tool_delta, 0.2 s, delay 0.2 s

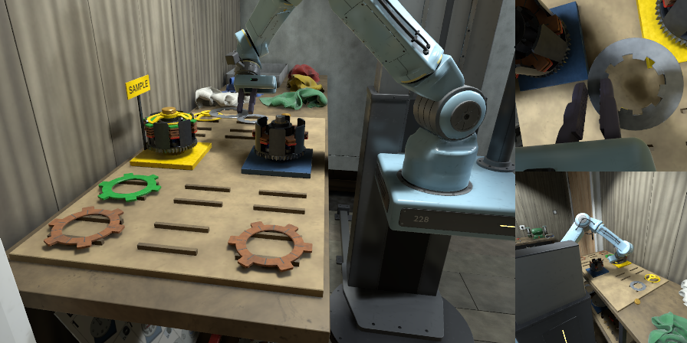R -39 229 904, -12 75 -66, -98 0 17, 16. Base. Camera 343, 0 41 91, 100 0 0

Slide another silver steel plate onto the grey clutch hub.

R566422507500500500493 B500500500
